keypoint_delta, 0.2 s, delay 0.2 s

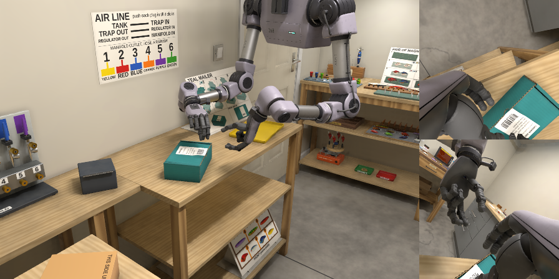R -24 507 1268, 13 91 -40, 28 -42 -86, 41, tips 13 13 125, 22 69 125, 5 69 125, -11 40 66, -27 37 60. L 63 491 1215, -88 31 36, -28 -95 14, 46, tips 15 -16 125, 23 -77 126, 5 -78 126, -11 -40 66, -27 -38 59. Base. Camera 638, 0 38 93, 100 0 0

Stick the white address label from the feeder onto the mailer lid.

R529447537499502506503497495t502502500i501508500m500508500r500500500l500500500 L500500500499496501501505500t500500500i500500500m500500500r500500500l500499500 B500500500
